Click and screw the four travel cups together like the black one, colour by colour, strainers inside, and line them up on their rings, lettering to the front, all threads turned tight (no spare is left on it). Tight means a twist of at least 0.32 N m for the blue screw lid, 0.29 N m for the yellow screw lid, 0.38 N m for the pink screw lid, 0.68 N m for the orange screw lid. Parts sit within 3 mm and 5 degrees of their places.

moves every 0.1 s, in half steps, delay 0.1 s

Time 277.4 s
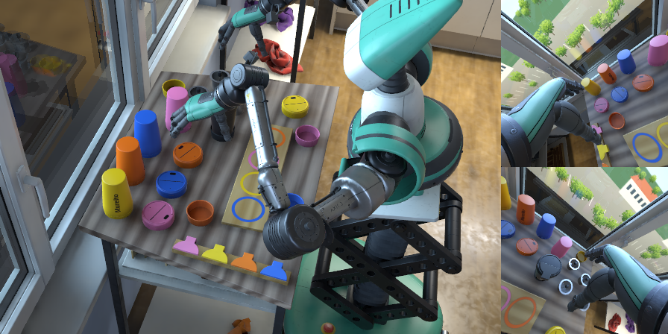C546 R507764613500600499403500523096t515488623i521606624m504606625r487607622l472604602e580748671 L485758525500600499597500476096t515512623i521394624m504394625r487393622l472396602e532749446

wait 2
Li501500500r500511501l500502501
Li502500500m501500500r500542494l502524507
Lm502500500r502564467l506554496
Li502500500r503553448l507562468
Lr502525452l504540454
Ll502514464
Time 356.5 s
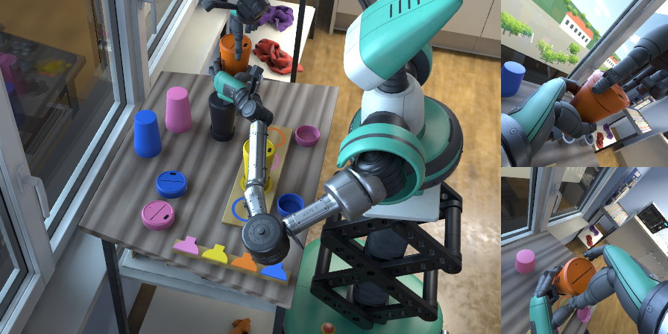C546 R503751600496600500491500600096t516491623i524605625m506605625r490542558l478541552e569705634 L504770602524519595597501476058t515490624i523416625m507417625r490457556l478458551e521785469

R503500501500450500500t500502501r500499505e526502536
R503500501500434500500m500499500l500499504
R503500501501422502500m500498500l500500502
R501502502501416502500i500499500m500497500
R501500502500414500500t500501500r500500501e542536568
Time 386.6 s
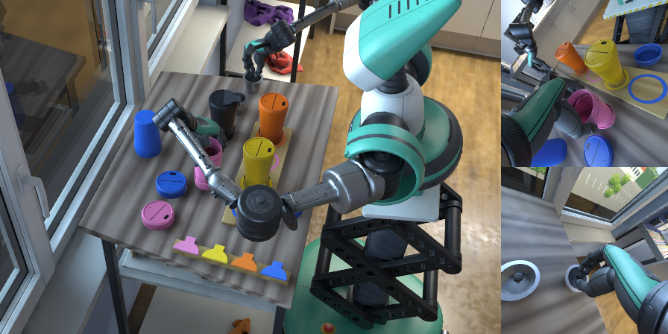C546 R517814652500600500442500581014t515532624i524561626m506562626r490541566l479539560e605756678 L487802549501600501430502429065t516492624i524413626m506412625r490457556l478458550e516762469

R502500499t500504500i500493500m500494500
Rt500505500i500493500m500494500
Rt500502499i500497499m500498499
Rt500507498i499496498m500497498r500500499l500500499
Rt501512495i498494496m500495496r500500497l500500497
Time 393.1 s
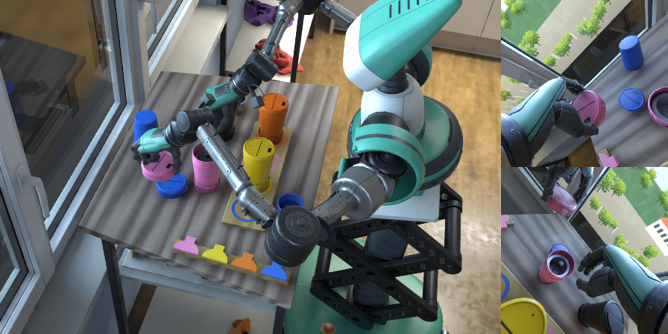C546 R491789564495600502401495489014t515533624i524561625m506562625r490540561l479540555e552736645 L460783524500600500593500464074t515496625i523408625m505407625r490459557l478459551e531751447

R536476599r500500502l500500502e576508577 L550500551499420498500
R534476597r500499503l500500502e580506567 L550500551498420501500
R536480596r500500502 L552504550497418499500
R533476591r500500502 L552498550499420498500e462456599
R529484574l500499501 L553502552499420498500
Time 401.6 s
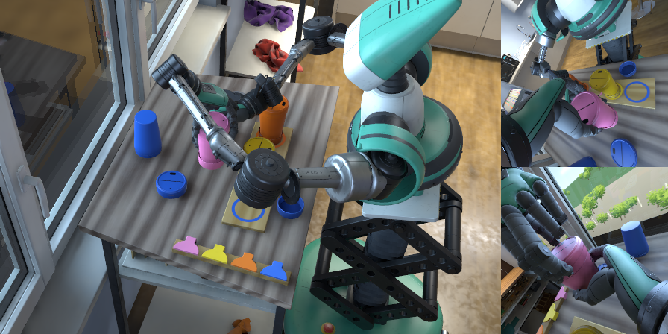C546 R489792548477534409403497524058t515511624i524584625m507584625r490543556l478542550e566783659 L490775548498600505406500465073t515496625i524409626m507407625r490457556l478458550e516741474

L500500500498538501500t503454491i498525498m500525496
L500500500498520501500t500484500i499508501m500509500
L500496500t500501500i500499500m500499500
Lt500501500
Rt506553480 Lt500501500i500498500m500498500
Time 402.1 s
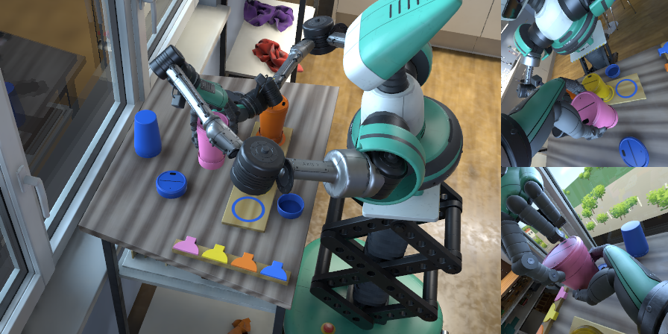C546 R489792548477534409403498524058t515511624i524584625m507584625r490543556l478542550e567783659 L490774548499600505401500488077t515499625i524407626m506405625r490457556l478458550e514740482

Lt499501500i500498500m500498500
Lt499504499i499495500m500495500r500501501l500501501
Lt500512498i499490499m500489500r500501502l501503503
L502500499500498500500i499490499m500491500r500502506l500501504
L502500499500486500500t501507500r500501504l501501503
L503500501500468500500l501500506
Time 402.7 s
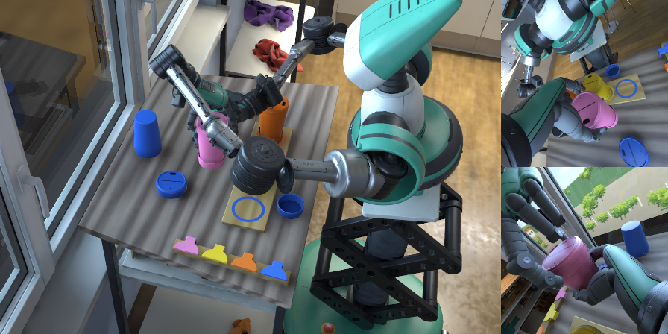C546 R489792547477534409403498523058t514511624i524584625m507584625r490543556l478542550e566783659 L490774548499600505401499487096t515509623i524396625m506395626r490458558l478460553e514740482

L503500501502446499500t500499501i500501501r500502503e513496454
Rt507554480 L504500499502430499500i500501501m500502500r500502503
L503500498502418499500m500503500r500501503l500500502
L504500499502414499500r500500502e534502420
L504498499503412501500i500501500
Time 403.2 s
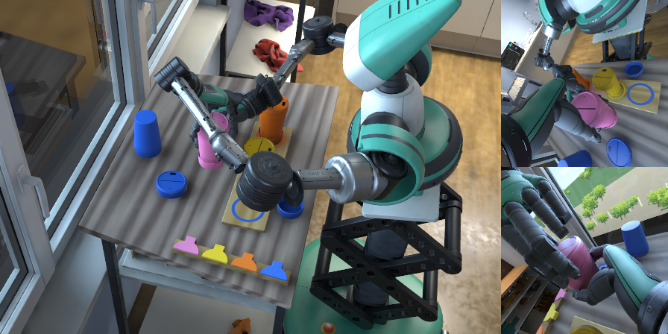C546 R489792547477534409403497523058t515511624i524584625m507584625r490543556l478542550e566783659 L490775548497600504419500441096t515510624i523396625m506395625r490461564l479461559e518740469

L504498502504412499500r500499502e546492427
L504500502503410498500
L502500503502410499500
L502498503502412499500i501496499
L502498503502412499500i501495499e536480467
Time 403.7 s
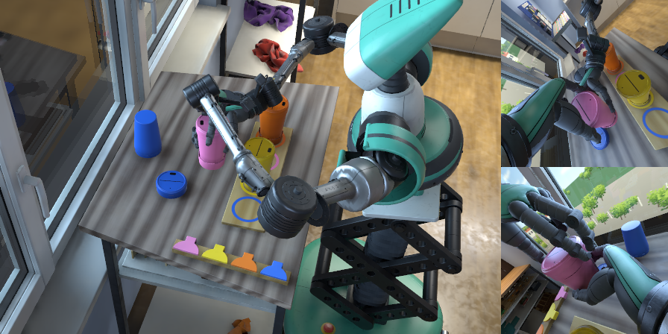C546 R489792547477534409403498523058t515511624i524584625m507584625r490543556l478542550e567782659 L491775548495600501487501401096t515510624i523401626m506397625r490460566l479461559e529739453

L502498503502412499500
L502498503502412499500i500498499e523464495
L502498503502412499500
L501498504502410499500
L498498504502410499500i500497499e497446540
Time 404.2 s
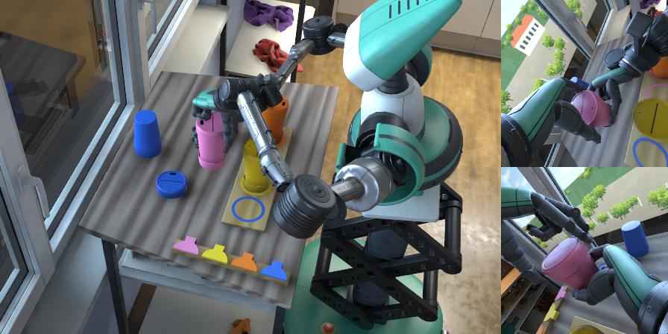C546 R490792547477534409403497523058t515511624i524584625m507584625r490543556l478542550e566783659 L491775549496600499561502421096t515510624i524400626m506397625r490460566l479461559e536731449

L498500504502412499500i500496499
L499500503502414499500i500495498
L499500503502420499500t500496501i500499499m500502500e489448567
L498498501500440500500t500490501i500506500m500508500
L498498501500460500500t500487501i500509500m500512500
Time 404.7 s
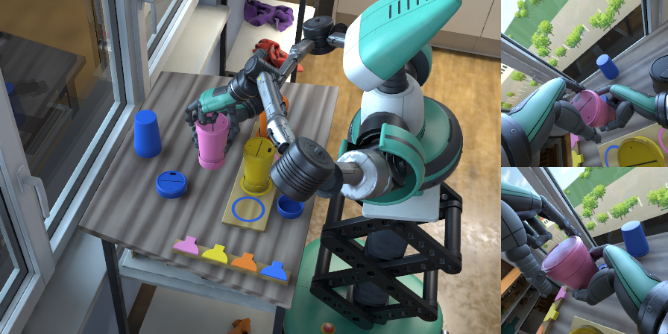C546 R489792547477534409403497523058t515511624i524584625m507584625r490543556l478542550e566783659 L491775549498600498599502486096t515509624i523399626m506397625r490460566l479461559e534718462

L500500500500478500500t500489500i500495499m500512500
Lt500491499m500507500
Lt501492501i500503500m500505500r500500499
Lt502468499i499522502m499517499r500500497l500500498
L503498501t504447490i498533500m499528495
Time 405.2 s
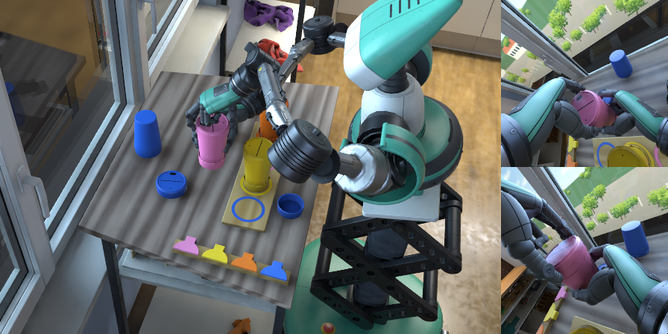C546 R489792547477534409403497523058t515511624i524584625m507584625r490543556l478542550e567782659 L490775549498600497600502505081t515498624i523399626m507405625r490460566l479461559e533715468

Lt505441486i498529499m499532494r500500497l501500497
Lt505441484i498528498m499533493r500500497
Lt505441483i498528498l501499498
Lr500500497l501500498
Ll500500498
L500500500500500500500r500500497l500500498
hold
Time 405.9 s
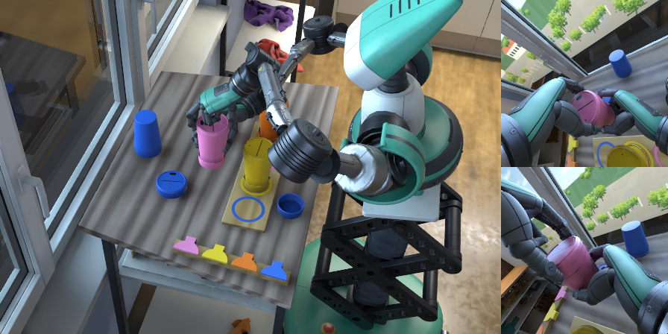C546 R489792547477534409403497523058t515511624i524584625m507584625r490543556l478542550e567782659 L491775549498600497600502505074t515496625i523407626m505406625r490460560l479460554e533715468

L502498499500508500500r500499497l500499498
L502498499500520500500
L503498498498540501500
L503500498499562503500t502442483i499529498m501533493r499499499l500499499e513532444
L505500497499578503500
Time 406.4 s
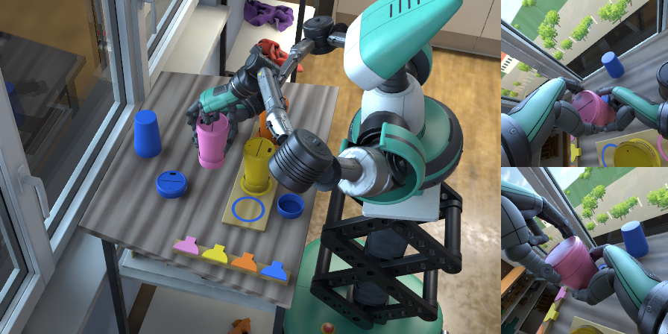C546 R490792548477534409403497524058t515511624i524584625m507584625r490543556l478542550e567783659 L491775549497600497597502478074t517495625i523407626m505406625r490459557l478459552e534719461

L504500495499590503500
L504500495499596503500t501442483r500498499l500500499
L501500494501596502500e508556454
L501500494501590502500
L501500497501582502500
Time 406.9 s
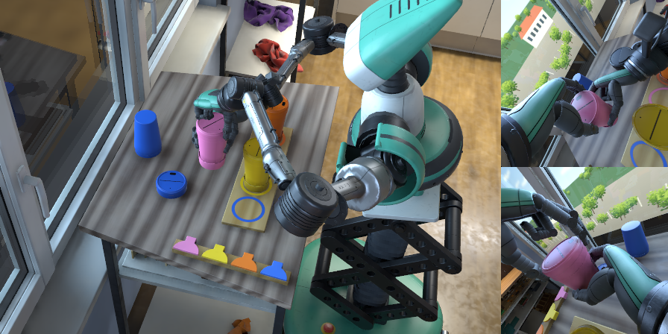C546 R490792547477534409403497524058t516511624i524584625m507584625r490543556l478542550e566783659 L491775548494600500557503418074t516495625i524407626m506406625r490457556l478458551e536731449

L501500497499568503500
L501500497499552503500
L502500499500540500500e490508507
L502500499500536500500t498443483
L502500499500532500500
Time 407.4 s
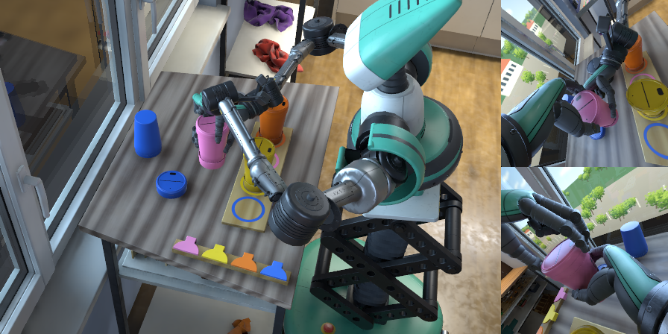C546 R489792548476534409403497525058t516510624i524584625m506583625r490543556l478542550e567783659 L491775548494600503511504401073t520495625i522407626m504406625r490457556l478459551e533737448

L503500501500524500500t495443483
L504500499500516500500
L504500499499514503500t494443483m503532493
Rt504554480m499473492 L504500499498516501500
L503500501500516500500t493443483
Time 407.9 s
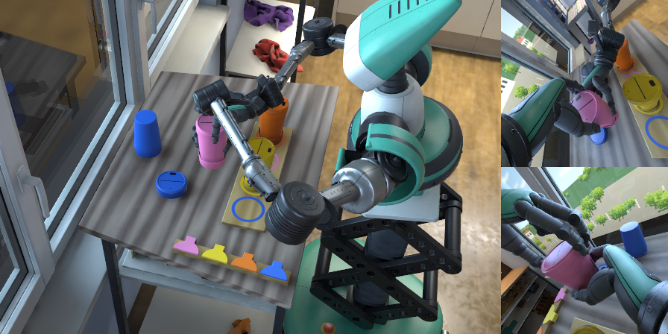C546 R489792548475534409403497525058t517510624i524584625m506583625r490543556l478542550e566784659 L491775548493600504496504400073t520495625i522407626m504406625r490457556l478459551e532738450

L502502499500516500500
R502500499500500500500t503554481i498473495m500474493 L502500499500498500500t491443483
hold
R502498499
hold
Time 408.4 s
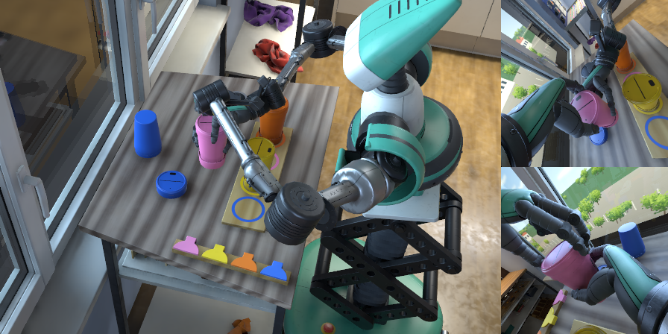C546 R489792548472534410404496528058t517510624i523584625m507583625r490543556l478542550e567785658 L491775548493600504497504400074t517496625i523407626m505406625r490457556l478459551e531739450

Lt493443483i500529498
Rt500532494i499484498m499485497 L501500502498500501500
R503498501t500503500i500498500m500498500 L503498501500492500500
R504498502t500499500i500501500m500501500 L503498501500488500500
Rt499499499i500501500m501502500 L502498499500486500500
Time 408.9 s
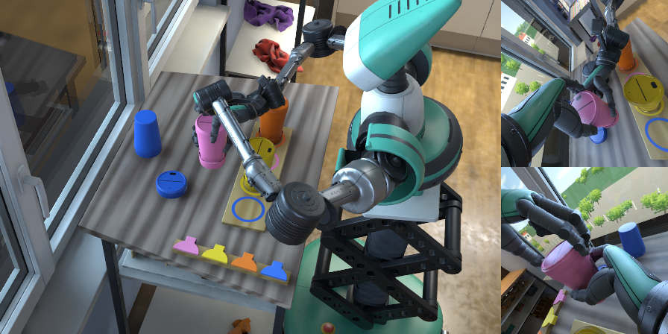C546 R489791548472534410404497528061t518508624i523585625m506583625r490543556l478542550e566785659 L491775548493600504503504400074t511496625i525408626m507405625r490457556l478459551e532738450

Rt499499499i500501500m501502500 L500500500500488500500t502444485i497525499m499533494
Rt499499500i500501500m500502500 Lt510448488i496522499m498531494
Rt499493500i500505500m500507500r500499502l500499501 L498498501t514453492i496518500m497527496
Rt499490500i501512500m500513500r500498506l501498505 Lt516457494i496517500
R503496508t499487500i501517499m500520500r500498504l500498504 Lt515459494i496516500m497526496
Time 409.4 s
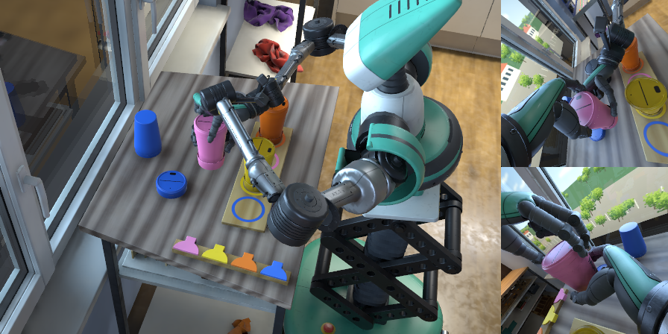C546 R490791548474534409404497526072t517504624i523592625m507590625r490543557l478542551e567784659 L491775548494600503509503400073t503495623i526409626m509405625r490457556l478459551e533738449

R507490526t499491500i500511500m500513500r500497504l501498506 Lt513453492i496520500m498529496
R513482546i500503500m500504500r500498504 Lt511444486i496526499m498533494
R515476564504498499500i500497501m500496500l501499504 Lt509442484i496527498m498533493
R499474572515498497500t499507500i500493501m500495500r500501504e534426542 L505490504500506500500i496528498
R463480572535498492500m500495500l500500502 L512478507500516500500
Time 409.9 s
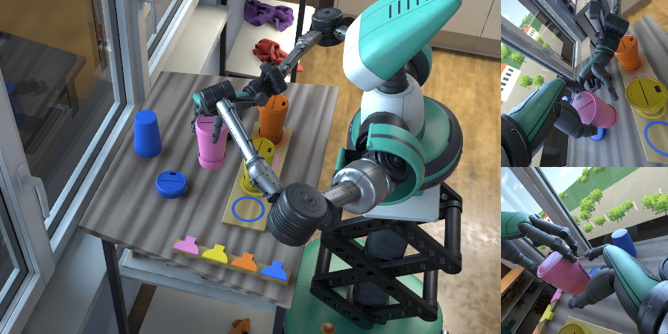C546 R492788559475536410403496525095t515493624i524603625m507603625r490539564l479539558e573779665 L491775548493600503509504400074t514496625i524408626m507406625r490457556l478459551e533738449

R434486567550496489500i500495500m500495500 L521460515498534501500
R420490564559496488500i500496500m500495500r500500501 L530440521497552499500e477476539
R419492562562496488500t500502500i500499500m500499500 L540428529496566498500e471468555
R422490563563494487500t500499500i500498500m500497500 L545430533497572499500
R423492562562494486500 L548446533497576499500
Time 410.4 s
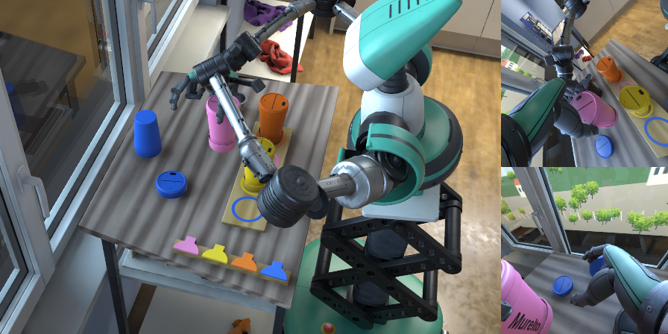C546 R473786576482575436402493520081t515500624i524596626m507597625r490540566l478539560e568753665 L498762553495600503467502405074t515496625i523408626m506406625r490457556l478459551e528734456

R419492560561494484500t500499500 L545466533497576499500
R420494557561494484500e439456428 L545482533497576499500e470492575
R422496556560494485500e439464421 L545494533499574498500e474490577
R432496549553494489500e447476422 L548498533499574498500e477496579
R450498537539496491500 L548498533500576500500e480500582
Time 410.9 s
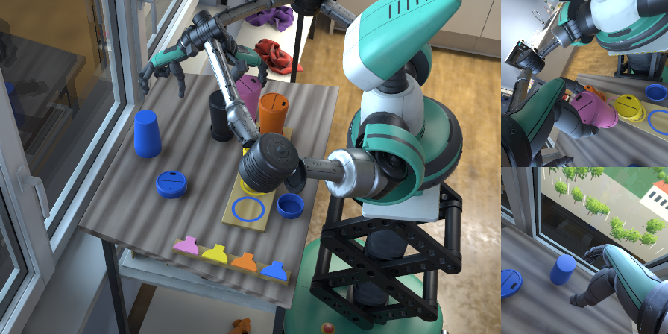C546 R453786593496599484401498512080t515499624i524594626m507595625r490540566l478539560e553741648 L510755562498600504415501448074t515496625i523408626m506406625r490457556l478459551e519731475

R469500525526498495500 L548506533500576500500e485504579
R486500511513500498500 L547522532500574500500e486510578
L542548528500564500500e488518565
L529578519500546500500e486530538
L518596512500530500500e487538520
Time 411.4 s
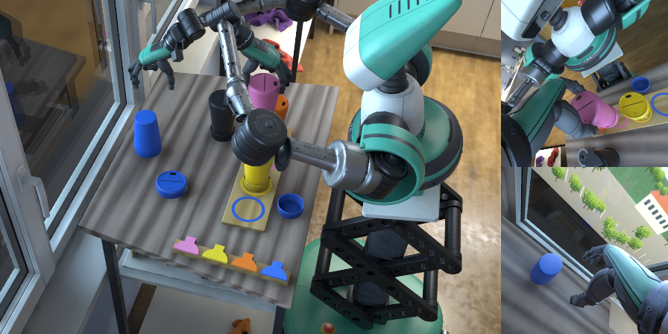C546 R447786598499600500401499510080t515499624i524594626m507595625r490540566l478539560e547739638 L522762570501600505400501509074t515496625i523408626m506406625r490457556l478459551e515733495

L512602507500520500500e486546511
L510590505500514500500e489542505
L508568505500510500500e493528504
L507544503500506500500e496518505
L503516501e498508501
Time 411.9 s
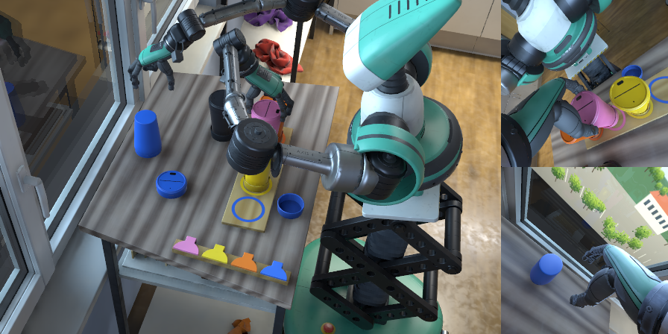C546 R447786598499600500401499510080t515499624i524594626m507595625r490540566l478539560e547740639 L524785572502600504403501524074t515496625i523408626m506406625r490457556l478459551e512743499

L502502499
hold
hold
R500498500
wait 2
L502496499
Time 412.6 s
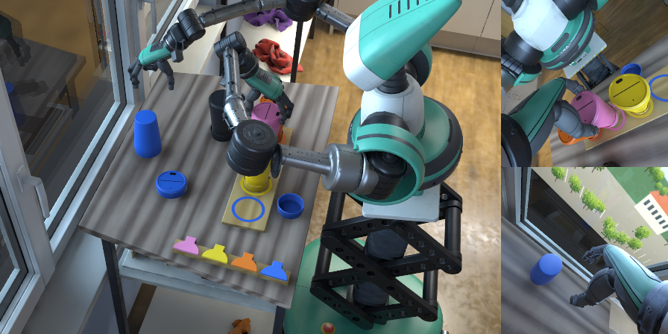C546 R447786598499600500401499510080t515499624i524594626m507595625r490540566l478539560e547739638 L525786572502600504403501525074t515496625i523408626m506406625r490457556l478459551e512744499

hold
hold
hold
L500516500502500499500
L502534499501498497500
L502544499501498497500e497518495
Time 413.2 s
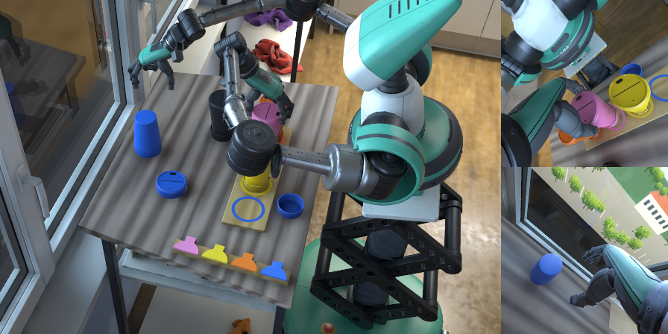C546 R447786598499600500401499510080t515499624i524594626m507595625r490540566l478539560e547739638 L525789572503600505403501524074t515496625i523408626m506406625r490457556l478459551e511746498

L502542499e498512497
L500530500
L502518499
L500506500
L500504500t503454492i498521500m500525497
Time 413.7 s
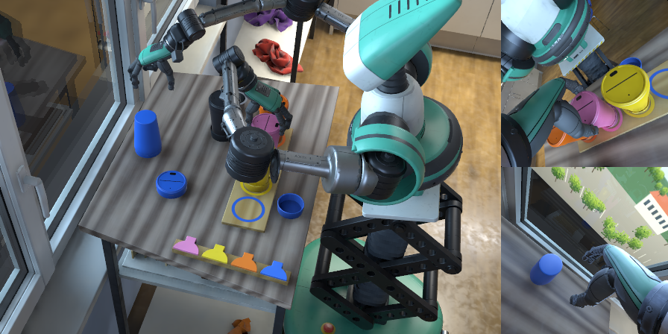C546 R447786598499600500401499510080t515499624i524594626m507595625r490540566l478539560e547739638 L525797572504600505403502524074t515496625i523408626m506406625r490457556l478459551e511748498

L500502500t501484500i499507501m500509500
Lt500501500i500499500m500499500
Lt500501500i500499500m500499500
L500502500t500501500i500499500m500498500
Lt500501500i500498500m500498500
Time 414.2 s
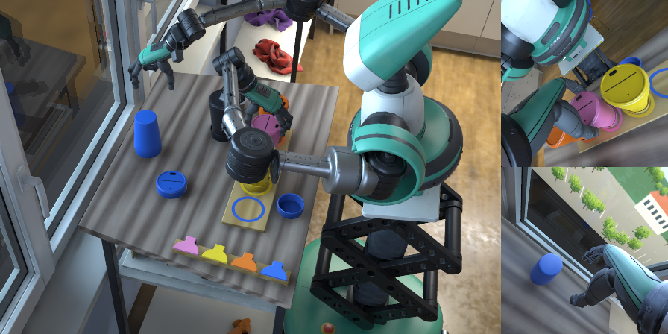C546 R447786598499600500401499510080t515499624i524594626m507595625r490540566l478539560e547739638 L525797572504600505403502524079t515499624i523406626m506404625r490457556l478459551e511749498

Lt500506500i500495500m500495500r500501501l500501501
Lt500512499i500489498m500490500r500501502
L501496502t500509499m500492500r500502506l501502505
L501482502i500495499m500497500r500501504l501501504
R501500497500498500500 L501464497t500499500i500500501m500502500r500503504
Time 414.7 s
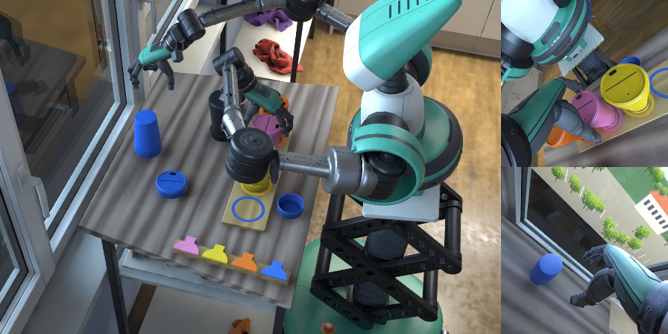C546 R447786598499600500401499510080t515499624i524594626m507595625r490540566l478539560e547739639 L525797572504600505403502524096t515510624i524395624m506394625r490459559l478460554e511749498

R496508483500494500500 L495452482i500503501m500503500r500501505l501500505
R490516466500488500500 L490450463i500503501
R483528444500480500500 L485460440e506484446
R480534432500476500500 L482474428r500500502l500500501e509488432
R482530440500478500500 L485484436r500500501e508496442
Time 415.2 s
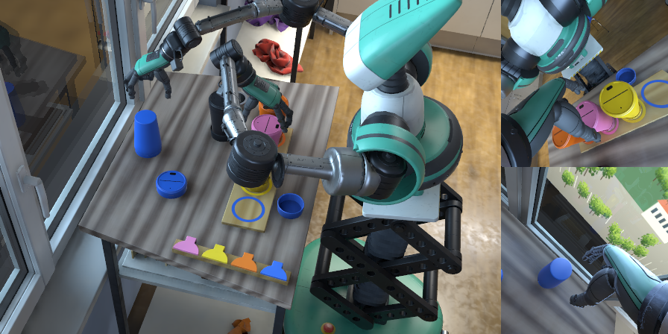C546 R445790590499600500400499499080t515499624i524594626m507595625r490540566l478539560e545742635 L523786563503600505403502524096t515508624i524397625m506397625r490460565l479461559e512745491

R487520458500484500500 L489490454e507498460
R494510480 L495494477
hold
L501500502
hold
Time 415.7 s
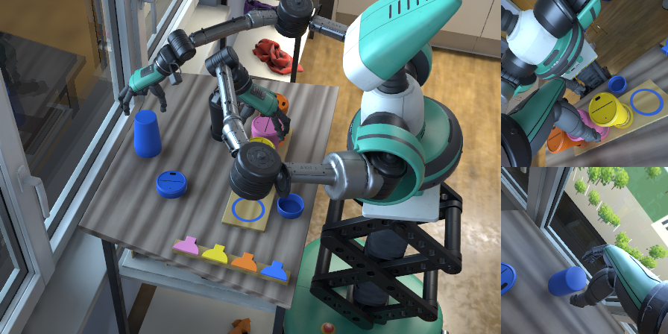C546 R443794582500600500401500490080t515499624i524594626m507595625r490540566l478539560e541746628 L521784555504600505403502524096t515508624i524397625m506397625r490460566l479461559e513744482

hold
hold
hold
R500496500
hold
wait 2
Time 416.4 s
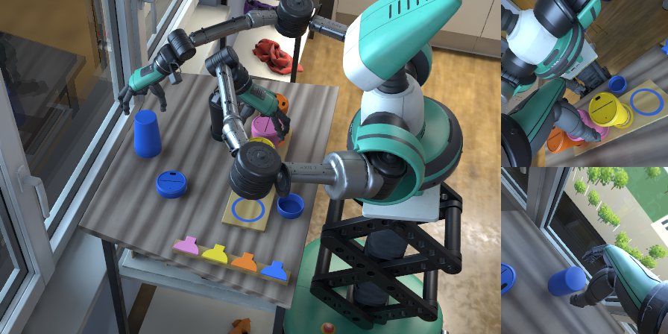C546 R443794582499600500400499490080t515499624i524594626m507595625r490540566l478539560e541746628 L521785555504600505403502524096t515508624i524397625m506397625r490460566l479461559e513744482

L492498495505486497500
R500502500 L485496491509470492500
R500514500 L475494483513452487500
R500530500 L470492479517436482500e524518420
R500542500 L465490475519426478500e536518405
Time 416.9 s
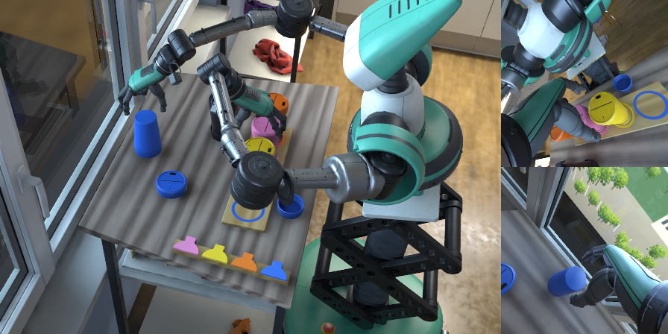C546 R443795582500600500400499490080t515499624i524594626m507595625r490540566l478539560e541746628 L518784554507599511400507504096t515508624i524397625m506397625r490460566l479461559e515747475

R500544500t500505500i500498500m500497500 L463490476521424477500e543524405
R502542499t500510500i500493500m500491500 L462490475519426474500e548528412
R500532500t500514500i500489500m500488500 L463490476518426469500e554528417
R502518499t500513500i500489500m500488500 L463490476518428465500e554522429
R502506499t500512500i500489500m500488500 L463490476515430461500
